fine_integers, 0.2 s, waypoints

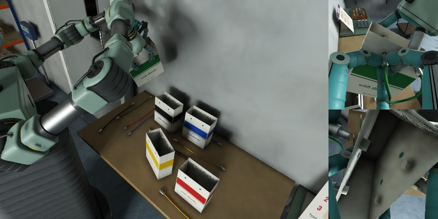R 564 3 1340, 42 21 -89, 1 -97 -22, 65, tips 0 -50 146, 32 19 146, -28 21 145. L 584 61 1395, 2 -97 -26, -82 -16 55, 6, tips 0 13 132, 8 -5 132, -9 -7 133. Base. Camera 227 -730 1801, 40 62 -68, 87 -49 6
56369,287,134020,-28516,513,-6223,6510,0,-4971,14642,3160,1880,14578,-2846,2066,14521,58411,6069,139547,16792,-8684,6864,629,0,1318,13216,796,-516,13242,-855,-655,13299,0,0,0

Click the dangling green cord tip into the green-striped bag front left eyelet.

56386,305,134017,-28515,507,-6219,5006,0,-3662,14478,3167,1110,14517,-2996,1386,14497,58387,5852,139536,16792,-8678,6858,0,0,28,12314,-805,400,11828,922,477,11768,8,-10,-2
